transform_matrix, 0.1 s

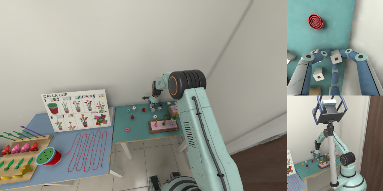R 591 49 823, 10 10 -99, 88 -46 5, 28, tips 0 -21 146, 19 11 146, -19 11 146. Base. Camera 53 199 1523, 69 -9 -72, -13 -99 0
matrix: 0.455 0.885 0.101 0.591 0.881 -0.463 0.097 0.049 0.133 0.045 -0.990 0.823; gripper: 0.028; thumb: 0.000 -0.021 0.146; index: 0.019 0.011 0.146; middle: -0.019 0.011 0.146
base: 0.000 0.000 0.000

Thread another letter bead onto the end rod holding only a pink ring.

matrix: 0.454 0.885 0.101 0.590 0.881 -0.463 0.097 0.050 0.133 0.045 -0.990 0.835; gripper: 0.013; thumb: 0.000 -0.017 0.144; index: 0.013 0.007 0.143; middle: -0.013 0.007 0.144
